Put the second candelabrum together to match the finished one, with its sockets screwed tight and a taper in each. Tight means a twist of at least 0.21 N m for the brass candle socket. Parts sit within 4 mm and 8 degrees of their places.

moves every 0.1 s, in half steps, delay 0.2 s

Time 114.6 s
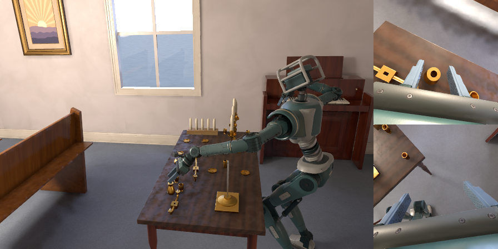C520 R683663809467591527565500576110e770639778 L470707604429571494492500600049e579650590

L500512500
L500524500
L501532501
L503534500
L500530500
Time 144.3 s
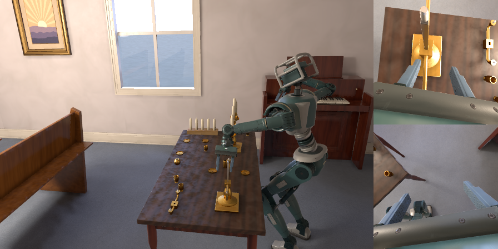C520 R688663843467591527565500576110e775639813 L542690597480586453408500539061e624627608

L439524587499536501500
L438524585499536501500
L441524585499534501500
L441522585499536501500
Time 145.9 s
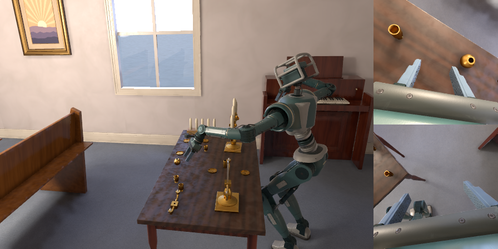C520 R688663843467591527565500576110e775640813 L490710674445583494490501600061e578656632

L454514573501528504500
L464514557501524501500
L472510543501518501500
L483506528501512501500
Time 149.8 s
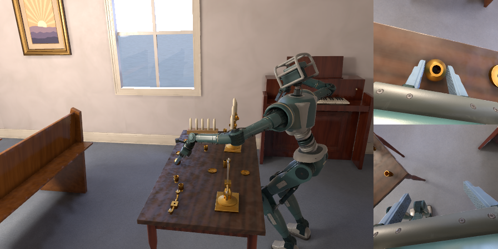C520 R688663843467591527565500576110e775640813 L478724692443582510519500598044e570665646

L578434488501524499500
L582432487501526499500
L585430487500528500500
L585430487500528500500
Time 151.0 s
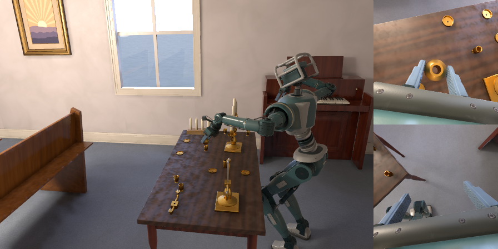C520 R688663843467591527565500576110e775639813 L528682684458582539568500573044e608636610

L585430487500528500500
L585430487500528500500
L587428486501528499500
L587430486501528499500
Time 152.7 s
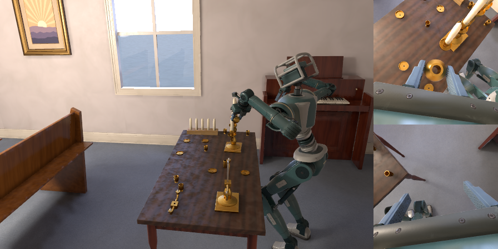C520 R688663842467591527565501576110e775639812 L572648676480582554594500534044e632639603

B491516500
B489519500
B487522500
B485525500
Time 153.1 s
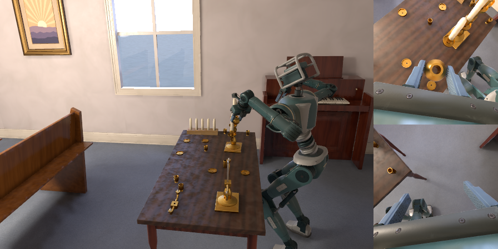C520 R686663833467591527565501576110e773639804 L570648667480582554594500534044e630639595

B484527500
B483529500
B481532500
B480534500
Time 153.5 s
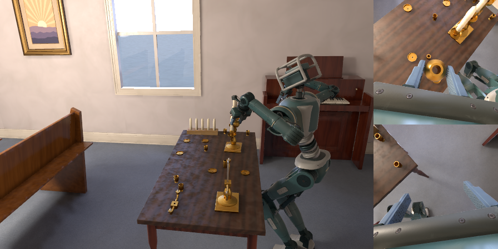C520 R684663821467591527565501576110e771639790 L568648655480582554594500534044e628639582

B480535500
B479536500
B478537500
B478538500
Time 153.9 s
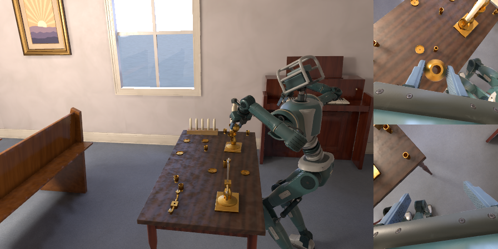C520 R681663801467591527565501576110e768639773 L565648635480582554594500534044e625639564

B478539501
B477539501
B477538500
B478537500
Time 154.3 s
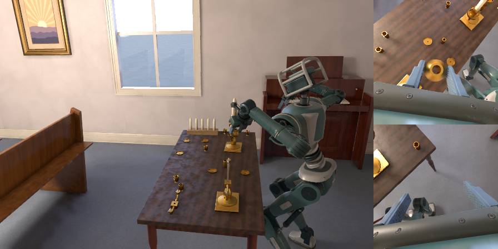C520 R678663784467591527565500576110e764639754 L562648618480582554594500534044e622639545

B479536500
B480535500
B481533500
B482531500
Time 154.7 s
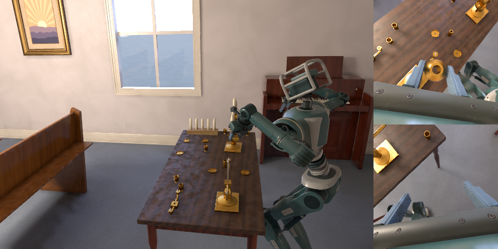C520 R674663763467591527565500576110e761639735 L558648597480582554594500534044e619639526

B483529500
B485526500
B486524500
B488521500
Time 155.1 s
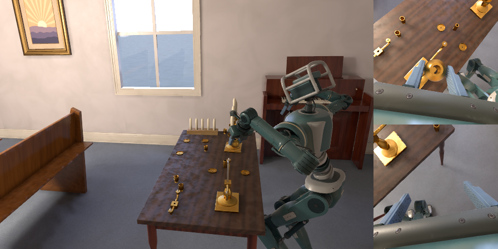C520 R672663751467591527565500576110e759639720 L556648584480582554594500534044e616639512

B490517500
B492514500
B494511500
B496508500
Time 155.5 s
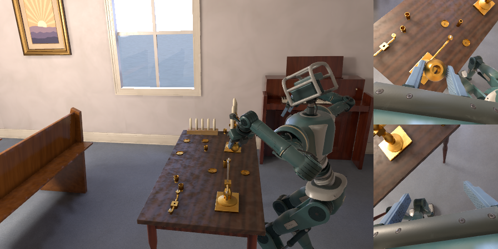C520 R671663742467591527565500576110e757639711 L555648576480582554594500534044e615639502

B497504500
hold
hold
hold
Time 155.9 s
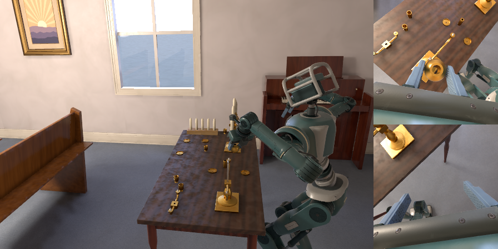C520 R670663739467591527565500576110e757639709 L554648573480582554594500534044e614639500

hold
hold
L500508500
L500520503
L499536504
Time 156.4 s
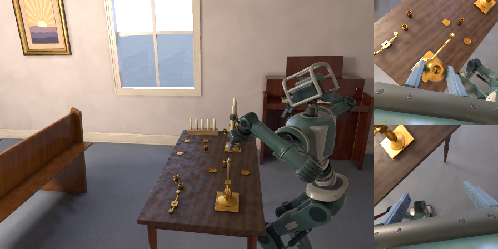C520 R670663739467591527565500576110e757639709 L554649573480582554594500534044e615639500

L497548506
L497540503
L499526501
L501512501
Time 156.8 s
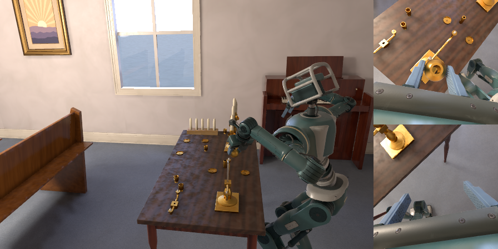C520 R670663739467591527565500576110e757639709 L553658574480582554594500534044e617641500

L501502501
hold
hold
hold
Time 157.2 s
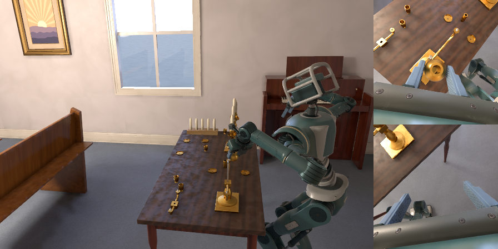C520 R670663739467591527565500576110e757639709 L553659574480582554594500534044e618641500

hold
L499498501
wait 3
L491500511
L481504524
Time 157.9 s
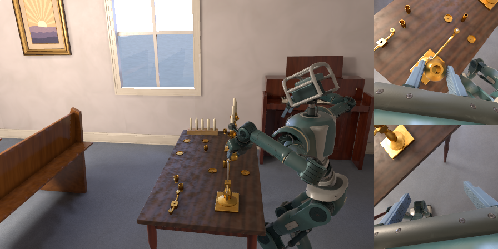C520 R670663739467591527565500576110e757639709 L553659574480582554594500534044e618641500

L474514531
L474522531
L483522520
L493518507
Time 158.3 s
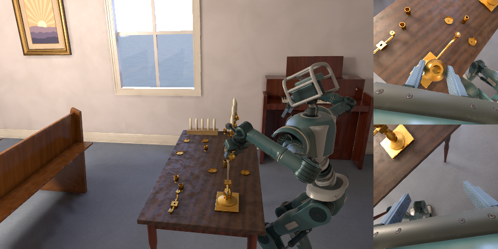C520 R670663739467591527565500576110e757639709 L549662580480582554594500534044e610639500

L500510500
hold
hold
hold
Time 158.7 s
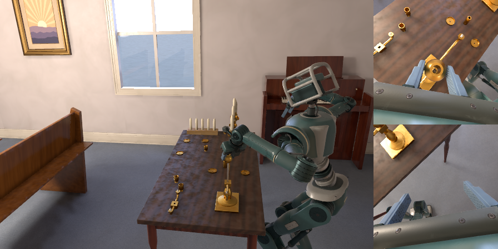C520 R670663739467591527565500576110e757639709 L547665581480582554594500534044e609639501

hold
L499500499
L499502499
L500506500
L500508500
L500508500
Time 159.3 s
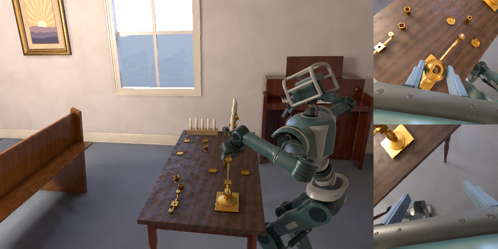C520 R670663739467591527565500576110e757639709 L547666581480582554594500534044e610639500

L501504499
hold
L500500500
hold
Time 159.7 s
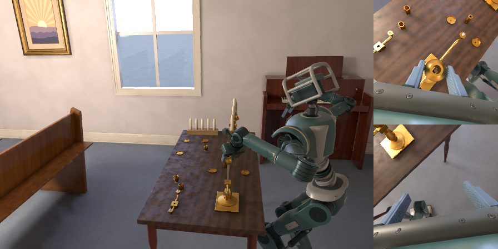C520 R670663739467591527565500576110e757639709 L547668581480582554594500534044e610639500

hold
L500512500
L500528500
L501546501
L501560501e506508500
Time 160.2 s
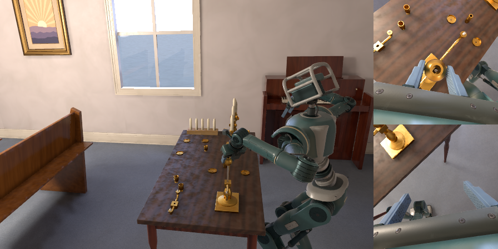C520 R670663739467591527565500576110e757639709 L547672581480582554594500534044e611639500

L500566500
L500566500
L500560500
L501548501
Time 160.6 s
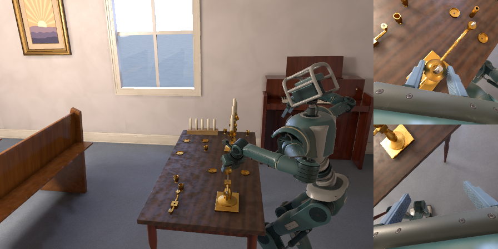C520 R670663739467591527565500576110e757639709 L547686581480582554594500534044e612640500

L501532501
L500518500
L500508500
hold
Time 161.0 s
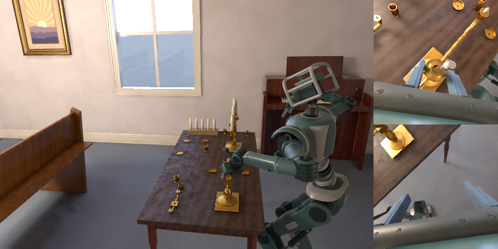C520 R670663739467591527565500576110e757639709 L547694581480582554594501534044e612639500

hold
L500498500
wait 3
L500502500500500500518
hold
L500504503
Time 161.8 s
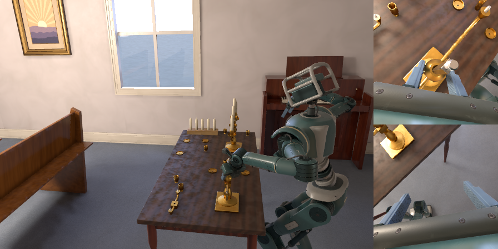C520 R670663739467591527565500576110e757639709 L547694581480582554594500534044e612639500

hold
L500500500
hold
L501496496500502500500
